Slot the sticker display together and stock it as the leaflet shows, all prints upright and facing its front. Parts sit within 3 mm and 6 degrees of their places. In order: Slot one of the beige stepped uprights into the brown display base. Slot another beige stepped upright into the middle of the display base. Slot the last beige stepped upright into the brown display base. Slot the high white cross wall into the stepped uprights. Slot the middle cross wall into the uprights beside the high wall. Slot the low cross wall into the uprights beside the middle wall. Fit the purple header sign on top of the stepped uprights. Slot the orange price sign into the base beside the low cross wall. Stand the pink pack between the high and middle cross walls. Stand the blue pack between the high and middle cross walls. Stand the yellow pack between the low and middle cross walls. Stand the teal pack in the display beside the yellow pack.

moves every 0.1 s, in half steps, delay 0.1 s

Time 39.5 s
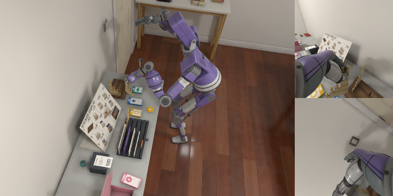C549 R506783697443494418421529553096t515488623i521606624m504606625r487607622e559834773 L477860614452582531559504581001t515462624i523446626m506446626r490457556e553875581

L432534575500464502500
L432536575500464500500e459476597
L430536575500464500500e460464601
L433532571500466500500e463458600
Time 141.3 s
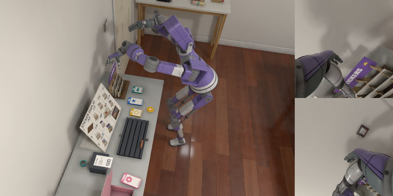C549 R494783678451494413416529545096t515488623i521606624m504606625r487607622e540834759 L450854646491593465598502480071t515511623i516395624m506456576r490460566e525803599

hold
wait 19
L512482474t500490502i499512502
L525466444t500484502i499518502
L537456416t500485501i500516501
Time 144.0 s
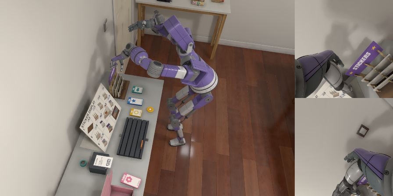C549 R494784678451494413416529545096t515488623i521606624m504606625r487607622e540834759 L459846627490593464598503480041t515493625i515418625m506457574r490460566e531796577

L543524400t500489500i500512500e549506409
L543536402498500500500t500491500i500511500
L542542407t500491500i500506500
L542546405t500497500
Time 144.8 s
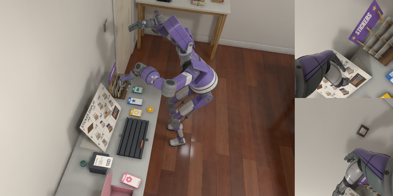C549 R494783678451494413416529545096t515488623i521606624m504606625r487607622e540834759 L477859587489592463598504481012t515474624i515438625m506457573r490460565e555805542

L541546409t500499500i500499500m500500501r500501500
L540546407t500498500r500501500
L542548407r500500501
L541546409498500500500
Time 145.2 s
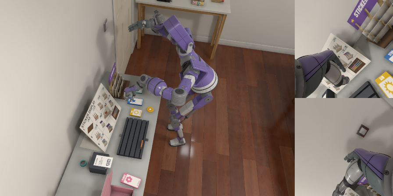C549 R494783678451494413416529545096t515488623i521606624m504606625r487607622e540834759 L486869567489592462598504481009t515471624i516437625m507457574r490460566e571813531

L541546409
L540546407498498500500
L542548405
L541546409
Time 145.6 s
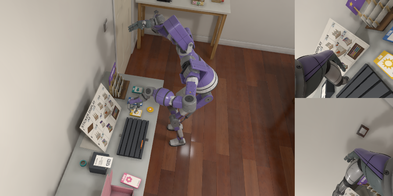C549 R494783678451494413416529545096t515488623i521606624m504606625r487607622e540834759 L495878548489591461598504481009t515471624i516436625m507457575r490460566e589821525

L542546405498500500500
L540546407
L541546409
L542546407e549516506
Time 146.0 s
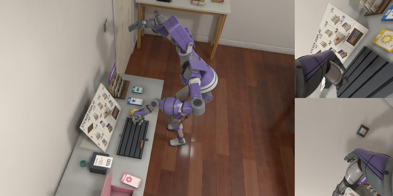C549 R494783678451494413416529545096t515488623i521606624m504606625r487607622e540834759 L504888528488591460598504481009t515471624i516436625m507457575r490460566e603827525

L541544409499500502500e541518506
L534538423
L526530440
L514516466
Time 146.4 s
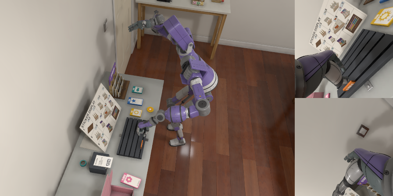C549 R494783678451494413416529545096t515488623i521606624m504606625r487607622e540834759 L512897510487591460598505481009t515471624i516436625m507457575r490460566e612830526

L505506486
hold
L500500500
L500500500
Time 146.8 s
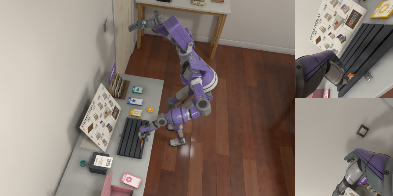C549 R494783678451494413416529546096t515488623i521606624m504606625r487607622e540834759 L514899506487591460598505481009t515471624i516436625m507457575r490460566e613830526

hold
L500502500
L497514495
L495528487498498499500
L494534485
L493530487t500497500i500503500
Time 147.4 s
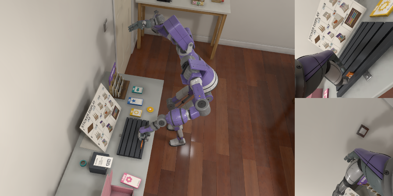C549 R494783678451494413416529546096t515488623i521606624m504606625r487607622e540834759 L514902504488590459598505481009t515471624i516436625m507457575r490460566e611829526

L496518491t500497499i500503499m500500499r500500499
L499508496t500492498i501508498m500500497r500500497
Lt499500500i500501500m499500500r500500499
Lt500498500i500503500m499500500
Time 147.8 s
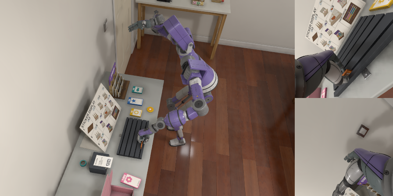C549 R494783678451494413416529546096t515488623i521606624m504606625r487607622e540834759 L513906502488590459598504482003t515467623i516441624m507457573r490460565e607829525

Lt501496499i501504499m500500497r500499497
Lt500498501i500502501m500500501r500500501
Lt500499501i500501501
Lt499503501i499498501
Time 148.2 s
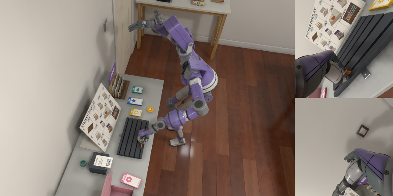C549 R494783678451494413416529545096t515488623i521606624m504606625r487607622e540834759 L513907502488590459598504482000t516464623i516444625m506457572r490459563e607829525

Lt500495499i501506498m500500499r500500499
Lt500491497i501509497m500500497r500500497
Lt500496500i500502500m500499500r500500501
Lt500499500i500501500m500500501r500500502
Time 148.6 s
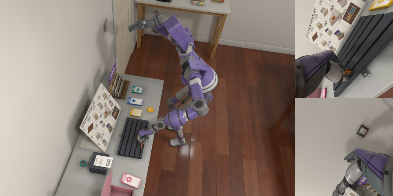C549 R494783678451494413416529545096t515488623i521606624m504606625r487607622e540834759 L513907502488590459598504482000t515463624i516445625m506457573r490460564e607829525

Lt501495499i501506498m500500499r500499500
Lt501494498i501508497m500500497r500500497
Lt501492498i502509497m500500497r500500497
Lm500500497r500500497
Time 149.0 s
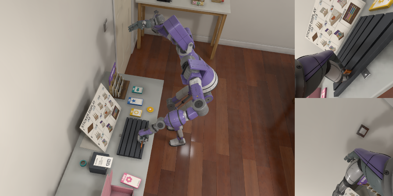C549 R494783678451494413416529545096t515488623i521606624m504606625r487607622e540834759 L513906502488590459598504482000t515462624i516445625m506456572r490459564e607829525

Lm500500497r500500497
Li501508497m500500497
L500488500m500500497r500499497
L499464502
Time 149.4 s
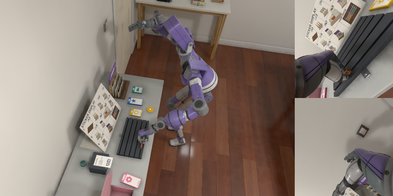C549 R494783678451494413416529545096t515488623i521606624m504606625r487607622e540834759 L513906502488590459598504482000t515462624i517445625m506456568r490460560e607829525

L495450520m500500497r500499497
L488450550
L479460580
L475470595m500499498r500499499
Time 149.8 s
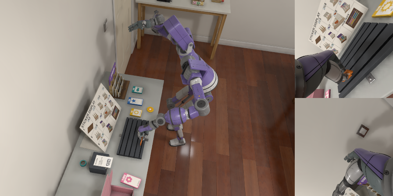C549 R494783678451494413416529545096t515488623i521606624m504606625r487607622e540834759 L512898507488590459598504482000t515462624i517446625m506456565r490458557e610829526

L471480604
L472490608
L472498610
L472500610
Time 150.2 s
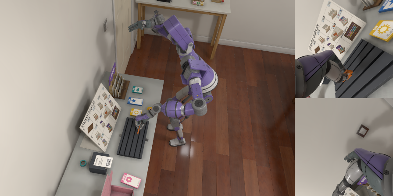C549 R494783678451494413416529546096t515488623i521606624m504606625r487607622e540834759 L506893528488590458598504482000t515462624i517446625m506455563r490457556e604827525

L473500612
L474500608
L472500610
L470500611
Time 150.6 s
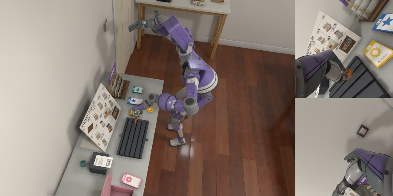C549 R494783678451494413416529546096t515488623i521606624m504606625r487607622e540834759 L500893551488590458598504482000t515462624i517446625m506455563r490457556e588825526

L472500610e395496535
L473500606e397492543
L474500608e396496553
L472500608e400498561
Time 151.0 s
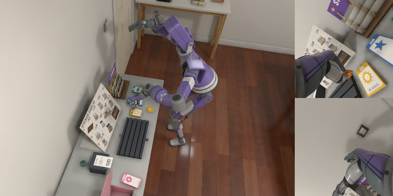C549 R494783678451494413416529546096t515488623i521606624m504606625r487607622e540834759 L494893574488590459598504482000t515462624i517446625m506455563r490457556e566824532

L471500606
L472498608
L473500612e416508583
L472500610e424506590
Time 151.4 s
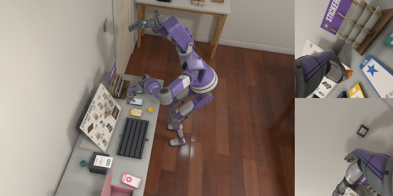C549 R494783678451494413416529546096t515488623i521606624m504606625r487607622e540834759 L488893596488590459598504482000t515462624i517446625m506455563r490457556e546825546

L474502608e434506589
L474506610e441512593
L471512606500500502500e449520600
L471522606e458526602
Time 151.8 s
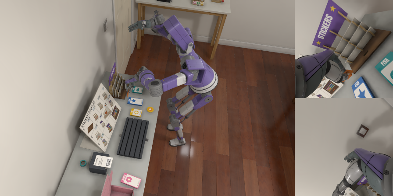C549 R494784678451494413416529546096t515488623i521606624m504606625r487607622e540834759 L482894619489590459598504482000t515462624i517446625m506455563r490457556e532827565

L476528593e471528588
L480528577e480526575
L488522549e489518548
L494512524
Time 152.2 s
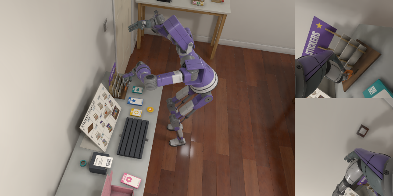C549 R494784678451494413416529546096t515488623i521606624m504606625r487607622e540834759 L476899638488590459598505482000t515462624i517446625m506455563r490457556e524832584

hold
L500500500
hold
hold
L494516500500496498500
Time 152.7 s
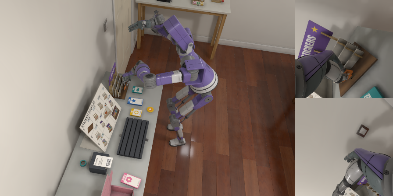C549 R494783678451494413416529545096t515488623i521606624m504606625r487607622e540834759 L476900642488590459598505482000t515462624i517446625m506455563r490457556e524833587

L488530501499492496500
L492524502499494496500
L498508500
L500500500
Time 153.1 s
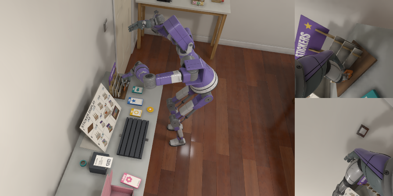C549 R494784678451494413416529546096t515488623i521606624m504606625r487607622e540834759 L474905642491590458599503486000t515462624i517446625m506455563r490457556e524836589

hold
hold
Lt502492497i501507498
hold
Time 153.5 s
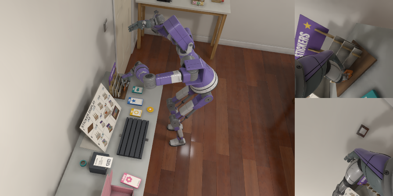C549 R494783678451494413416529545096t515488623i521606624m504606625r487607622e540834759 L474905642491590458599503486000t515462624i517446625m506455563r490457556e524836589

hold
hold
L500502498
L500504498
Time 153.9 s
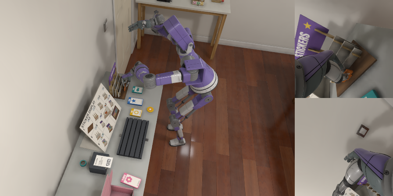C549 R494783678451494413416529545096t515488623i521606624m504606625r487607622e540834759 L474905642491590458599503485000t516462624i517445626m506455563r490457556e524836589

L500506500
L500508500
L500510500
L500510500
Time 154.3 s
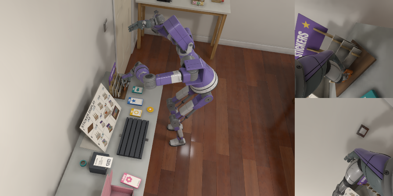C549 R494783678451494413416529546096t515488623i521606624m504606625r487607622e540834759 L474906642491590458599503485000t516461624i517445626m506455563r490457556e524837589

L501510498
hold
L500502500
hold
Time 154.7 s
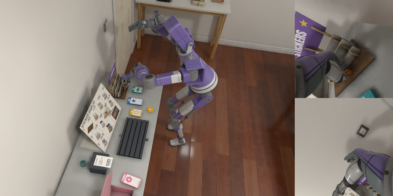C549 R494783678451494413416529545096t515488623i521606624m504606625r487607622e540834759 L474907641491590458599503486000t516461624i517445626m506455563r490457556e524838589

Lt500494498i501509497
hold
hold
Lt500496499i500504499
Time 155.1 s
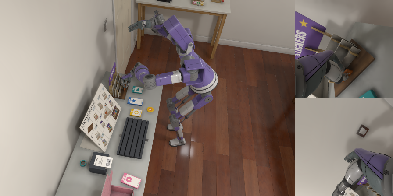C549 R494783678451494413416529545096t515488623i521606624m504606625r487607622e540834759 L474907641491590458599503486000t516462624i516445625m506455563r490457556e524838590

L500502500t500499500i500499500
Lt500501500i500499500
Lt500501500i500498500
Lt500502500i500498500
Lt501503500i500497500
